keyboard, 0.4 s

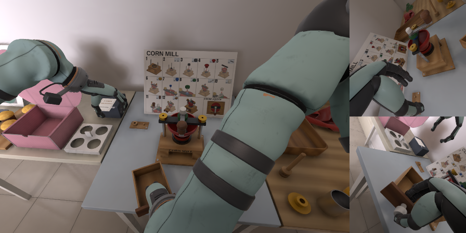R -40 402 110, 0 100 0, -38 0 93, 24, tips 13 21 104, 20 57 105, 5 57 106. L -193 301 344, 0 100 0, -88 0 -48, 43, tips 12 -11 104, 20 -67 105, 5 -67 105. Base. Camera 502, 0 68 73, 100 0 0

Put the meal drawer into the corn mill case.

R> d49 f19 w42 e16 x15
